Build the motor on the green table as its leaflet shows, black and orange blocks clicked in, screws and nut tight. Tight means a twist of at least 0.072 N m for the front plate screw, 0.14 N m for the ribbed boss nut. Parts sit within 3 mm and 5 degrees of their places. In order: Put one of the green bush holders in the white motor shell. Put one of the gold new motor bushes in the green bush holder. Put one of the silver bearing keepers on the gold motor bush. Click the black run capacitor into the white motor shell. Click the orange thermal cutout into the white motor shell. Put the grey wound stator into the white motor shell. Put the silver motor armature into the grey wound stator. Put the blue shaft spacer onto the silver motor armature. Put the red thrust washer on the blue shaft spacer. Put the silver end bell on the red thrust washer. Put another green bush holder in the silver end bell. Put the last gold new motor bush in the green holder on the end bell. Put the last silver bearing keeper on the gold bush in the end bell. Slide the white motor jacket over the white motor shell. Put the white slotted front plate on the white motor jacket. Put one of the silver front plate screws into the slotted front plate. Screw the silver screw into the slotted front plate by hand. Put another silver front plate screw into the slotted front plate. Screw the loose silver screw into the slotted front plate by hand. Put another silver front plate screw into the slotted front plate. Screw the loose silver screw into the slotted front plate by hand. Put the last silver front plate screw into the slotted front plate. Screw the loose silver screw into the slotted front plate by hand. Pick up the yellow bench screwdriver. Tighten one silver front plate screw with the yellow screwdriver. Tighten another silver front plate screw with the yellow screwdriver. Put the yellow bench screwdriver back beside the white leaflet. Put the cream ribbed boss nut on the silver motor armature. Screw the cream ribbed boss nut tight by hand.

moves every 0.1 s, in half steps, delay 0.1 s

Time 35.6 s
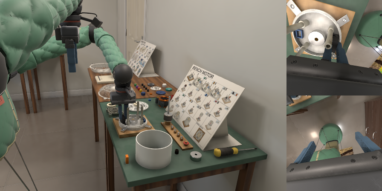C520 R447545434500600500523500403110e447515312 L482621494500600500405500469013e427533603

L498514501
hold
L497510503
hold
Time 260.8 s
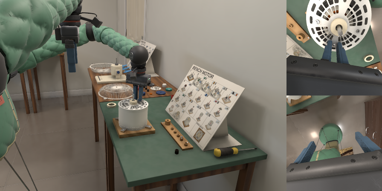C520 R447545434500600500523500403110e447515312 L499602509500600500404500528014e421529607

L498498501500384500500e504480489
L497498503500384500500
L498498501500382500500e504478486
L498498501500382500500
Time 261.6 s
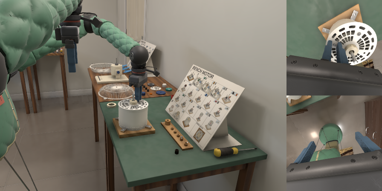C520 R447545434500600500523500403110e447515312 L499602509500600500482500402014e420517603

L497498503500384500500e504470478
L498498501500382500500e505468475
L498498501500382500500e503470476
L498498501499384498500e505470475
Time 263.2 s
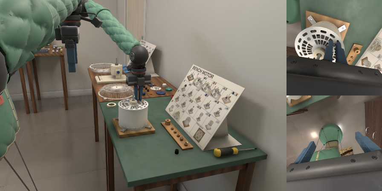C520 R447545434500600500523500403110e447515312 L499602509500600500594500533008e416495591

hold
hold
L498500501500526500500
L498500501500570500500e514536517
L498500501499602498500
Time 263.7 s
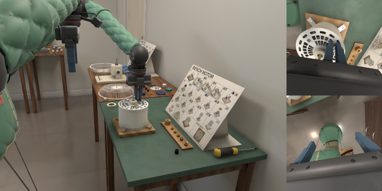C520 R447545434500600500523500403110e447515312 L499602509500600500599500512008e417498592

L498500501499616498500e515554527
L498498501500620500500
L498498501500618500500e518552521
L498498501500616500500
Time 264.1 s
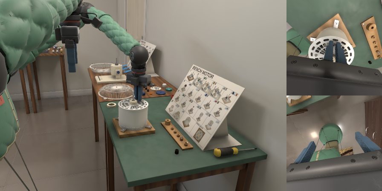C520 R447545434500600500523500403110e447515312 L499602509500600500576500435008e418507598

L498500501500616500500e516546515
L498500501500618500500
L498500501500616500500e515546514
L498500501500616500500e513544512
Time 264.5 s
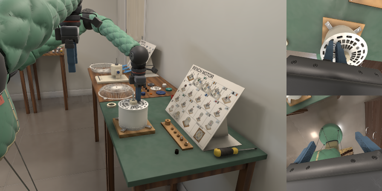C520 R447545434500600500523500403110e447515312 L499602509500600500504500400008e420515602

L497500503500618500500e512542511
L497498503500618500500e512542511
L497498503500618500500
L497498503500616500500e514540507
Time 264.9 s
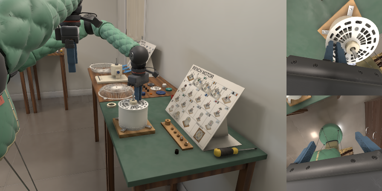C520 R447545434500600500523500403110e447515312 L499602509500600500428500431008e421522605

L497498503500616500500e511532504
L497498503500616500500
L497498503500618500500e511534504
L498498504500618500500
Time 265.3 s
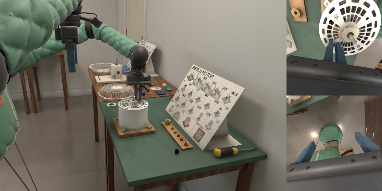C520 R447545434500600500523500403110e447515312 L499602509500600500400500506008e421528607

L500500503500616500500e513530499
L500498503500616500500
L498500501500618500500e511530501
L498500501499618498500
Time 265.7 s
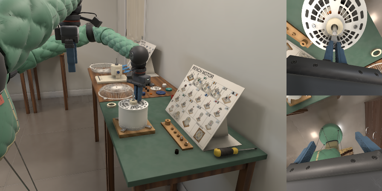C520 R447545434500600500523500403110e447515312 L499602509499600500438500578008e422533609

L498500501499616498500e508526501
L497500503500618500500
L496500501502618499500e508528501
L497500503500618500500e508528501
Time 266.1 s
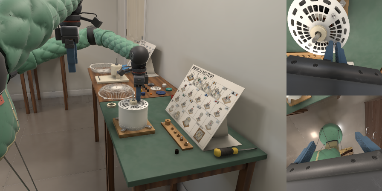C520 R447545434500600500523500403110e447515312 L499602509500600500516500599008e423538610

L497498503500618500500
L497500503500592500500e507520499
L497500503500546500500
L498498501500514500500
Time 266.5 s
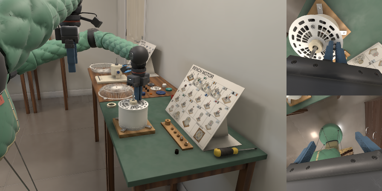C520 R447545434500600500523500403110e447515312 L499602509500600500570500571008e423540610

hold
hold
L498498501500498500510
L498498501500498500506
hold
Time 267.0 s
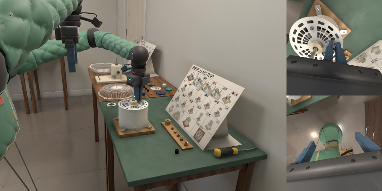C520 R447545434500600500523500403110e447515312 L499602509500600500571500571008e423540610

hold
hold
hold
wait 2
L498484501499490498500
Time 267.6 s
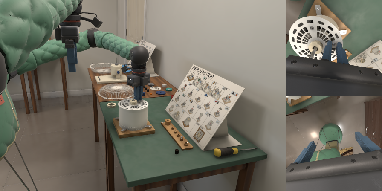C520 R447545434500600500523500403110e447515312 L499602509500600500571500571014e423540610

L500468500499480498500
L505450496500470500500
L511448488500464500509
L524458476500460500500e525476465
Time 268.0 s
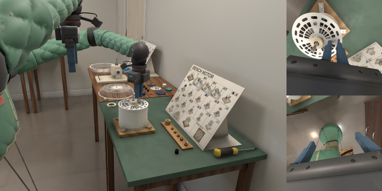C520 R447545434500600500523500403110e447515312 L500596508500600500559500581014e424536608

L536474468500460500500e536478453
L545490463500458500500
L542504463500460500500
L542512463500460500500
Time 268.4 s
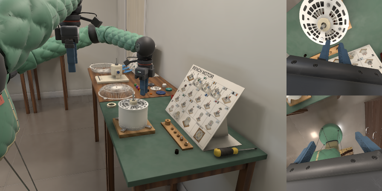C520 R447545434500600500523500403110e447515312 L508592501500600500532500595023e430533599

L542514463502460499500
L542516463500460497500e540508449
L541518462499460498500e539508447
L541522465499458498500e539512447
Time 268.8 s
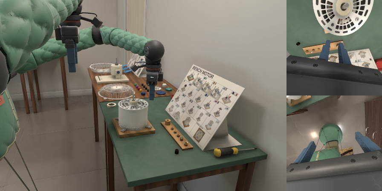C520 R447545434500600500523500403110e447515312 L517595494500600500504500600023e437533590

L541526465500458500500e539518447
L538526467500460500500e538520449
L538528467500460500500e535520449
L536530468500460497500e535518446
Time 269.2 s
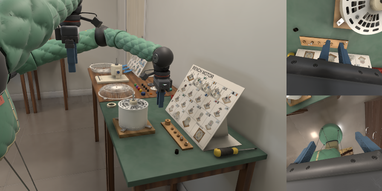C520 R447545434500600500523500403110e447515312 L526601486499600500475500597023e444535580

L536532468500462497500e533522447
L536532468499460498500e533526447
L536532468500460500500e534530444
L536532468500460500500e532528443
